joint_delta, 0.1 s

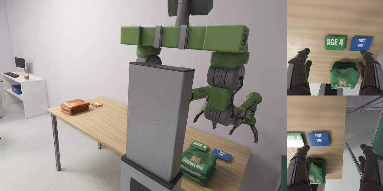R joints 10 7 53 43 124 140 -155, 535 -286 194, -11 0 -99, 0 -100 0, 126, tips 19 -74 147, 18 74 146, -18 74 147, -18 -74 147. L joints -25 18 54 23 138 126 -108, 535 -29 194, -11 0 -99, 1 -100 0, 126, tips 19 74 147, 18 -74 147, -18 -74 147, -18 74 147. Torso joints 845. Base. Camera -682 -357 733, 77 57 -29, 61 -79 6

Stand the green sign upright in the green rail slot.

R499502505496496505497500t500499499m500500499r500500499 L501503501498497505497500t500500500i500500500m500500500r500499500 T481 B500500500
